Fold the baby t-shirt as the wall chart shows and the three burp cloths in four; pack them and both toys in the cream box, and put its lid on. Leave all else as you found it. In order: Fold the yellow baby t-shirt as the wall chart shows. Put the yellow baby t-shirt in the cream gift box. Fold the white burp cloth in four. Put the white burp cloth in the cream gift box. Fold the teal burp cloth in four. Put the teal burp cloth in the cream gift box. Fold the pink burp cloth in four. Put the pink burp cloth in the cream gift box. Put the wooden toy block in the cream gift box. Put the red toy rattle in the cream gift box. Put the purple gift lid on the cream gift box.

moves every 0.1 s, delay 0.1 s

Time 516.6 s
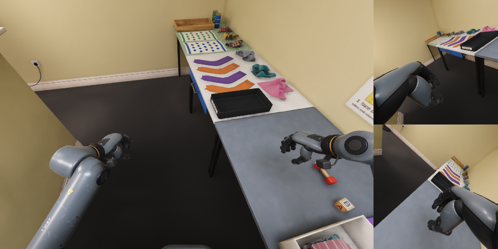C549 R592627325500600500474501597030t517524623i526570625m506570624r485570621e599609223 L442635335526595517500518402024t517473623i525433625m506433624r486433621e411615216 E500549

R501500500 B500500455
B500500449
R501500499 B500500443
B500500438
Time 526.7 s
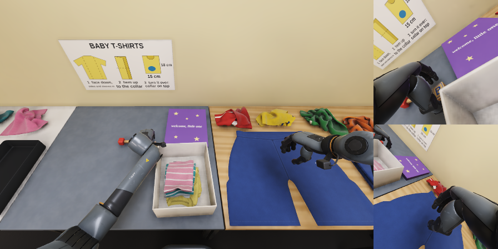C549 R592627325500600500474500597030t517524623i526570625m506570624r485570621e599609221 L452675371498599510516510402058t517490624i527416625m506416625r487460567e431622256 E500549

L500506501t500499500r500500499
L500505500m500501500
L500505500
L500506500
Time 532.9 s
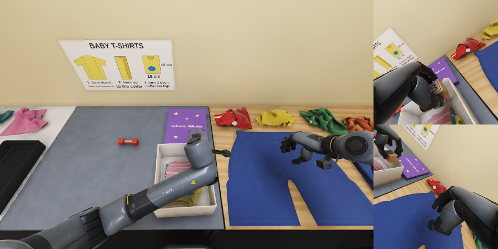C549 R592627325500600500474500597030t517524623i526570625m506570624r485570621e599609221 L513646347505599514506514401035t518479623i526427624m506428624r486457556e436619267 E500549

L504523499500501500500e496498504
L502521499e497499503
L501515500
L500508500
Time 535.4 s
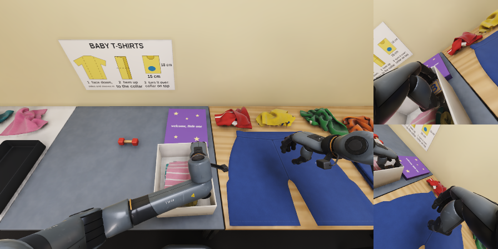C549 R592627325500600500474500597030t517524623i526570625m506570624r485570621e599609221 L514665348505598521505521402035t517479623i526427624m506428624r486457556e436619266 E500549

L500507501501500499500
L500506501
L500506500
L500506500
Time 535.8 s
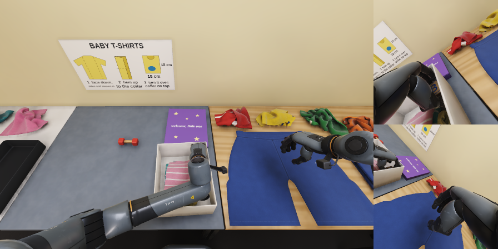C549 R592627325500600500474500597030t517524623i526570625m506570624r485570621e599609221 L514668348506597522505522403035t517479623i526427624m506428624r486457556e436620266 E500549

L500505500
L500505500
L500506500
L500506500
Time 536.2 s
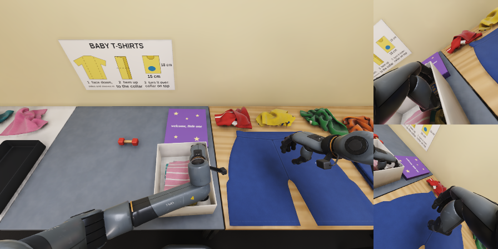C549 R592627325500600500474500597030t517524623i526570625m506570624r485570621e599609221 L514670348506597522506522403035t517479623i526427624m506428624r486457556e436620266 E500549

L500505500e500498503
L500505500
L499506501
L499506501t500482496i500508499
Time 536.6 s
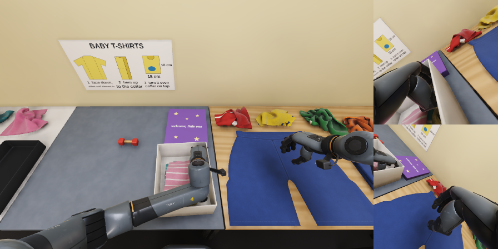C549 R592627325500600500474500597030t517524623i526570625m506570624r485570621e599609221 L514674348506597522505522403035t517479623i526427624m506428624r486457556e437620266 E500549

L500505500
L500505500
L500506500
L500505500
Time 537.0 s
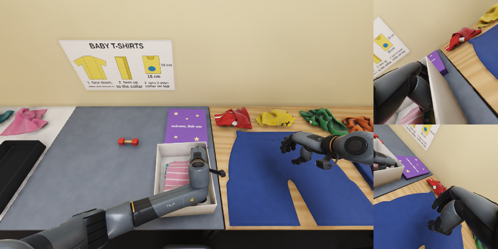C549 R592628325500600500474500597030t517524623i526570625m506570624r485570621e599609221 L514676348506597522505522403035t516479623i526427625m506428625r486457556e437620266 E500549

L500505500
hold
L500501500
L500500500501500500500
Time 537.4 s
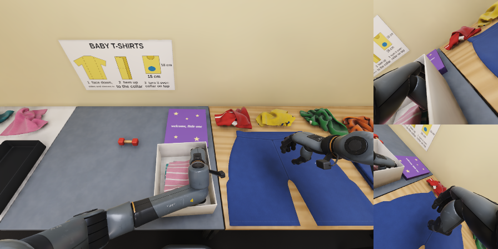C549 R592627325500600500474500597030t517524623i526570625m506570624r485570621e599609221 L514677348506597522506522403035t516479623i526427625m506428625r486457556e438620266 E500549

hold
hold
L500501499
L500502497t502486497i500506499m500507498
Lt501495499i500502499m500502499
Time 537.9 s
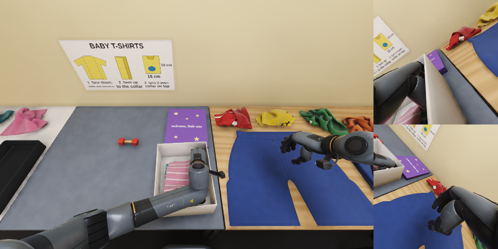C549 R592627325500600500474500597030t517524623i526570625m506570624r485570621e599609221 L514678348506597523506523403035t516479623i526427625m506428625r486457556e438620266 E500549

L500500498t500501500i500499500m500499500
Lt500501500i500499500m500499500
L500500499t500501500i500498500m500498500
Lt500502500i500498500m500498500
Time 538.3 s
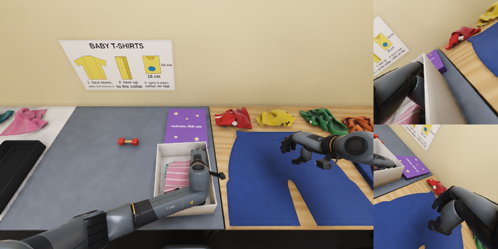C549 R592627325500600500474500597030t517524623i526570625m506570624r485570621e599609221 L514678348506597523506523403038t516481623i526426625m506426625r486457556e437620265 E500549

Lt500503500i500497500m500497500
hold
Lm500498500r500501503
Lr500502506
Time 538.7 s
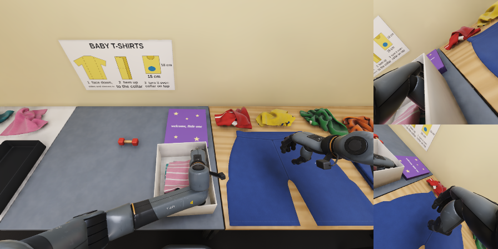C549 R592627325500600500474500597030t517524623i526570625m506570624r485570621e599609221 L514678347506597523506523403044t516483623i526423625m506423625r486457556e437620265 E500549

Lr500503507
Lr500501506
Lr500500504
hold
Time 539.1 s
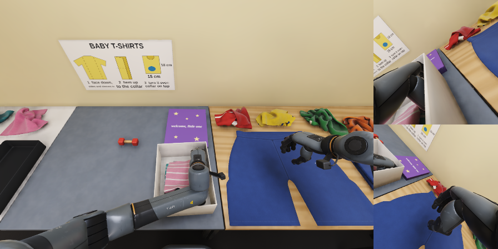C549 R592627325500600500474500597030t517524623i526570625m506570624r485570621e599609221 L514678347506597523506523403045t516484623i526423625m506422625r487460564e437620265 E500549

L500496499r500500502
L499490498
L499483498
L499478498
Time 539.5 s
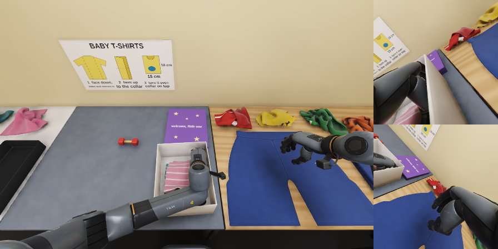C549 R592628325500600500474500597030t517524623i526570625m506570624r485570621e599609221 L514676347506597523505523403045t516484623i526423625m506422625r487460567e437620265 E500549

L498472498e493499502
L498467498e493498504
L498464498e495498504
L498462498e497498503
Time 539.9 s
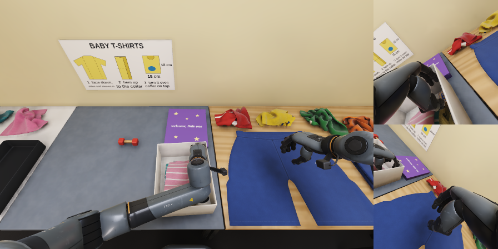C549 R592627325500600500474500597030t517524623i526570625m506570624r485570621e599609221 L514664346506597523506523403045t516484623i526422625m506422625r487460567e434620265 E500549

L498463499e498498504
L497467499
L497476499499500501500
L495483500
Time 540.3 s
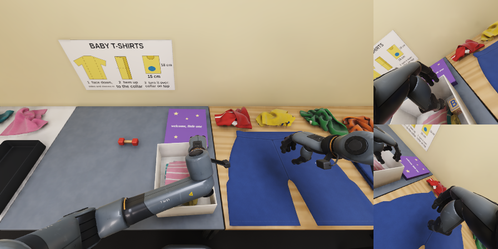C549 R592627325500600500474500597030t517524623i526570625m506570624r485570621e599609221 L513648345506597523505522403045t516484623i526422625m506422625r487460567e432619267 E500549

L492489502
L487493504t501501500i500499500m500499500
L481495506499501500500
L476495507t500501500i500499500m500499500
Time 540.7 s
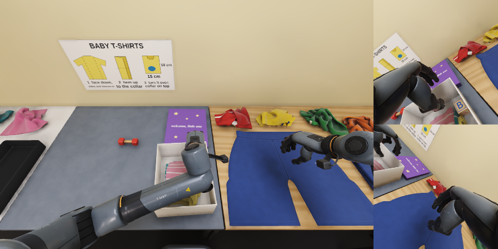C549 R592627325500600500474500597030t517524623i526570625m506570624r485570621e599609221 L509643346505597522505522403046t517484623i526422625m506422625r487460567e430618267 E500549

L471496508t500501500i500499500e478495498
L468497509499500501500t500501500i500499500m500499500
L465497511
L463497512499501500500t500501500i500499500m500499500
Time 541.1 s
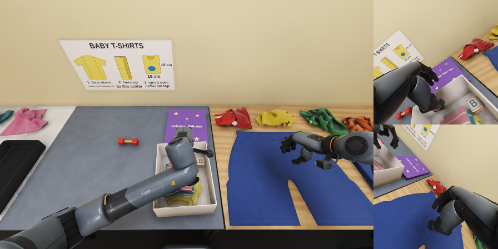C549 R592627325500600500474500597030t517524623i526570625m506570624r485570621e599609221 L496641350505598520504520402048t517485623i526421625m506421625r487460567e419616265 E500549

L462498513499501500500
L462498513499501501500t500501500i500499500m500499500e475489496
L462498513t500501500e476488497
L463498513499500500500t500502500i500499500m500499500e478488496
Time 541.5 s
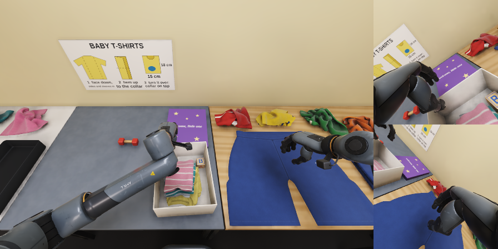C549 R592627325500600500474500597030t517524623i526570625m506570624r485570621e599609221 L481640355505598519503519402049t517486623i527420625m506420625r487460567e411613263 E500549

L465500513498500500500t500501500i500499500
L468500513
L470501512499501501500
L472503512
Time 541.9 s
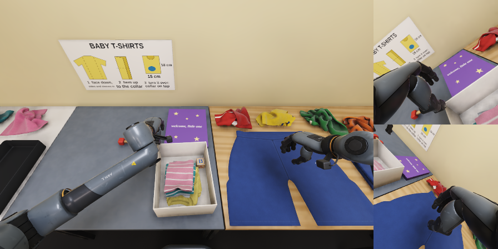C549 R592627325500600500474500597030t517524623i526570625m506570624r485570621e599609221 L466640360505598517502517401051t517487623i527419625m506419625r487460567e403608261 E500549

L474505512500500501500
L474507512500499501500
L474510512499499502500
L475512513
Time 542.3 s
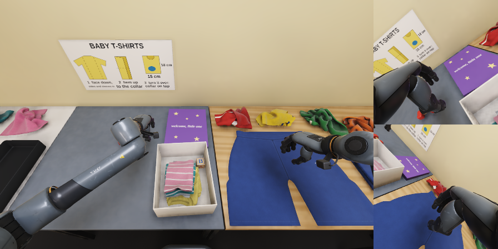C549 R592627325500600500474500597030t517524623i526570625m506570624r485570621e599609221 L454642365504599516502516401051t517487623i527419625m506419625r487460567e398605260 E500549

L475514514e493493503
L475515514500500501500
L476517513499500501500
L476519513499500501500
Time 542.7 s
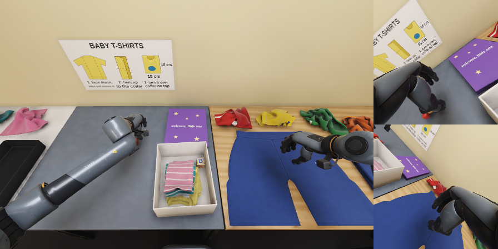C549 R592627325500600500474500597030t517524623i526570625m506570624r485570621e599609221 L443647371502599516502515401051t517487623i527419625m506419625r487460567e396602261 E500549

L477520514
L478521514500500501500
L480520513
L483517511500500501500
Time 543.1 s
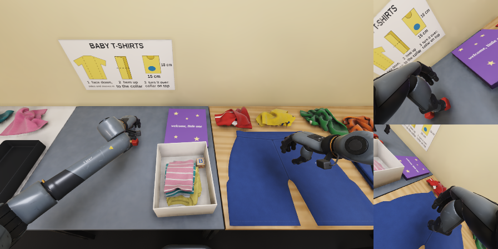C549 R592627325500600500474500597030t517524623i526570625m506570624r485570621e599609221 L433656377501599514502514401051t517487623i527419625m506419625r487460567e396602264 E500549

L487513508
L491509506500500501500
L496504503
L499501501
